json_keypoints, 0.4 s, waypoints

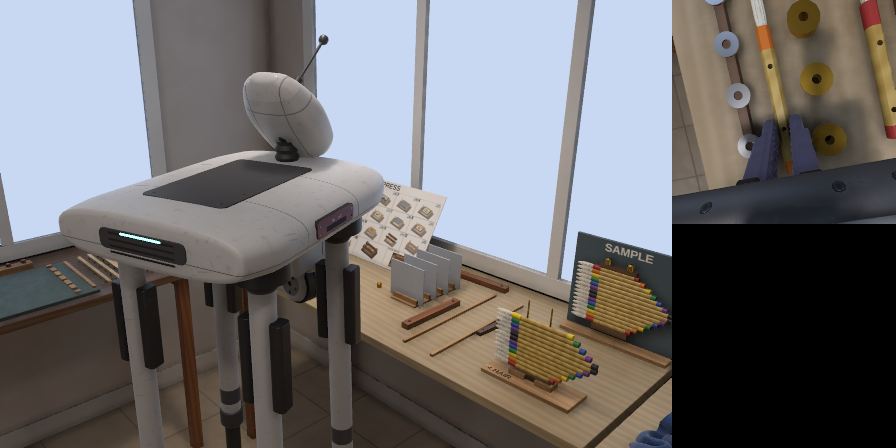R 772 451 795, 14 35 -93, 94 -35 1, 13. Base. Camera -920 -713 1665, 83 45 -33, 48 -88 -1
{"arm": {"points": [755.4, 409.6, 906.7, 756.3, 457.2, 795.3, 787.6, 445.7, 795.6]}, "base": [0.0, 0.0, 0.000]}

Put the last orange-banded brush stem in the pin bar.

{"arm": {"points": [749.9, 391.3, 993.9, 757.0, 436.8, 882.6, 776.1, 429.7, 882.8]}, "base": [0.1, 0.1, 0.000]}
